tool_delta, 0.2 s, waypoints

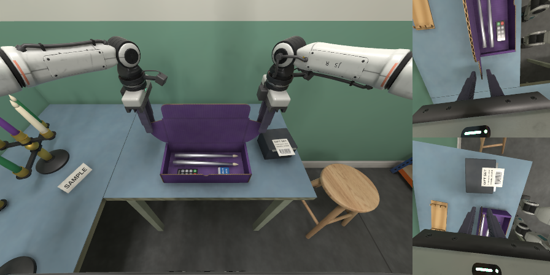R 203 438 424, 0 100 0, 0 0 -100, 32. L -204 438 423, 0 100 0, 0 0 -100, 31. Base. Head 0 50. Camera 1360, 0 77 64, 100 0 0

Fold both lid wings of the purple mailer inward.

R500499500500500500468 L500500500500500500469 B500500500 E501500
